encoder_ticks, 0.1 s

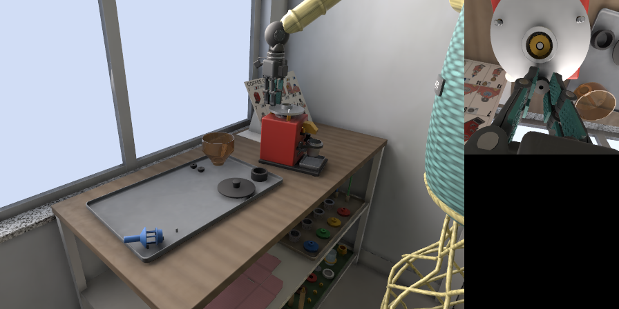R joints 140 57 13 109 -73 -54 -128, 643 -494 1027, 0 0 -100, 38 92 0, 20. Torso joints 786. Base. Camera 301 628 1327, 38 -83 -42, -91 -42 1
3645,2696,2192,3293,1215,1437,588,20,786,0,0,2048

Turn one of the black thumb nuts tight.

3653,2668,2162,3293,1243,1466,877,12,787,0,0,2048
